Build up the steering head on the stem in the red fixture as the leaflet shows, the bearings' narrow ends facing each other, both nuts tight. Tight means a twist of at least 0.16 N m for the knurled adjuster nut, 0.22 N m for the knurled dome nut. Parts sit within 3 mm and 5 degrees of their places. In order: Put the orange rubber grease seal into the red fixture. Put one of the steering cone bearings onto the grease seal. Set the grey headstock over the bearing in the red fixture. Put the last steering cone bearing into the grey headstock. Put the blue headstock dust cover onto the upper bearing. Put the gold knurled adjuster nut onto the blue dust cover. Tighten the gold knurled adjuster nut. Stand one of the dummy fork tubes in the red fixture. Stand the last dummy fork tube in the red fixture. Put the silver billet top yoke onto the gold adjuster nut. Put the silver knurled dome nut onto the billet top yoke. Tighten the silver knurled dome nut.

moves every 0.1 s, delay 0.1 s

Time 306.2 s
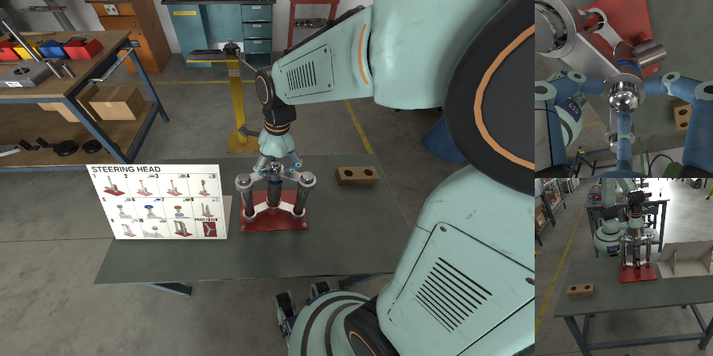C554 R505612341500600500575500566050t500467634i529516633m471517634e539510271

R500476500
R500465500
R500458500
R500457500
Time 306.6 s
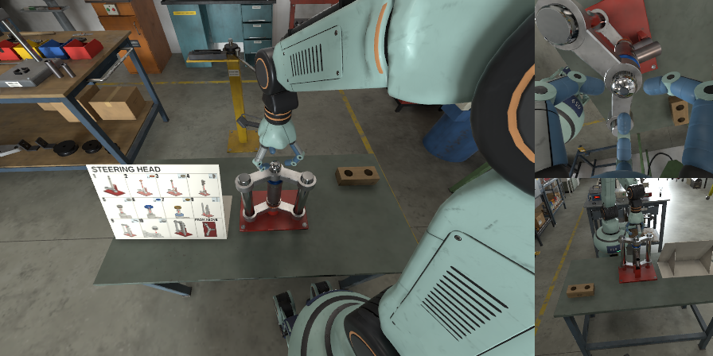C554 R505600341500600500575500566050t500467634i529516633m471517634e541509267

R499458500
R499467500
R500477500
R500488500
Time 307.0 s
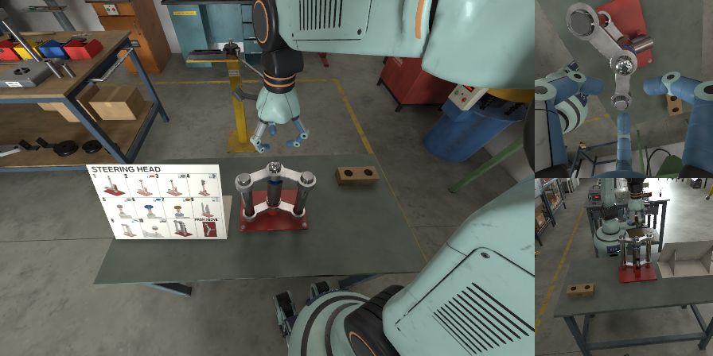C553 R504584341500600500575500566050t500467634i529516633m471517634e542508264

hold
hold
hold
hold
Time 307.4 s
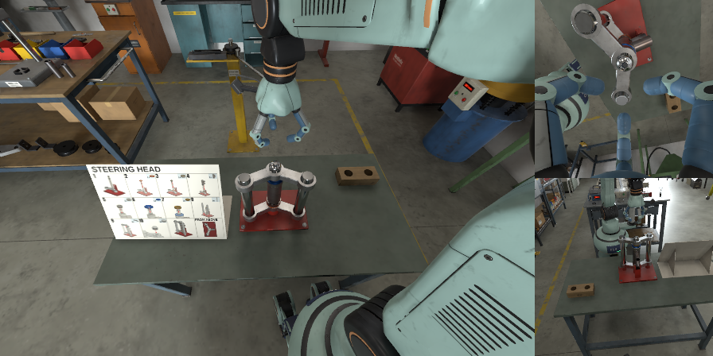C554 R504582341500600500575500566050t500467634i529516633m471517634e543508264

hold
hold
hold
hold
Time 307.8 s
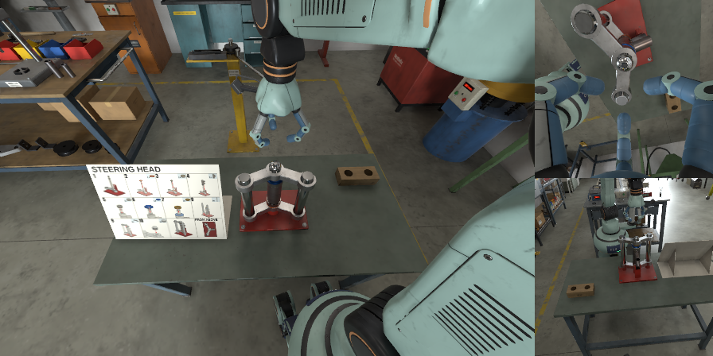C554 R504582341500600500575500566050t500467634i529516633m471517634e542508264

hold
hold
hold
hold
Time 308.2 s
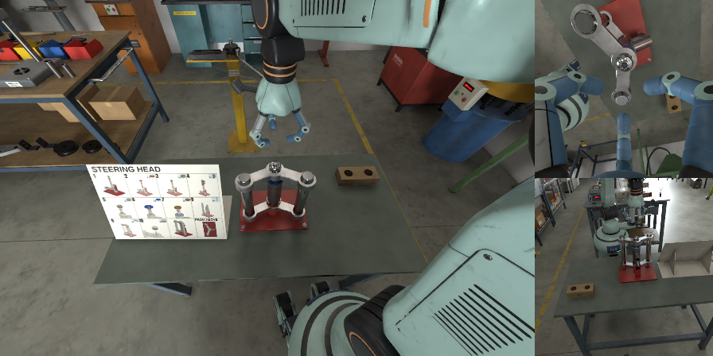C554 R504582341500600500575500566050t500467634i529516633m471517634e542508264

done
